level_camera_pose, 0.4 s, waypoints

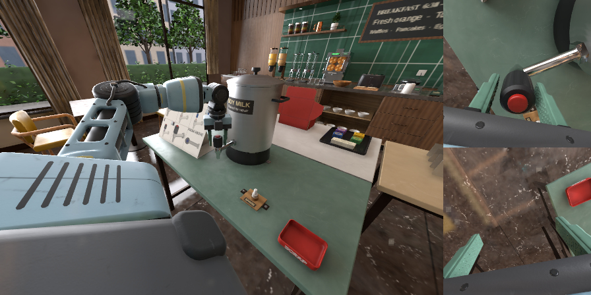R 324 119 -32, 0 100 0, -50 0 86, 110. L -17 317 576, 0 100 1, 99 0 13, 53. Camera 474, 0 51 86, 100 0 0
R581530242500600500450500586110 L496579394500600501599500513053

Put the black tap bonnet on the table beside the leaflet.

L496579394499600501597501476031
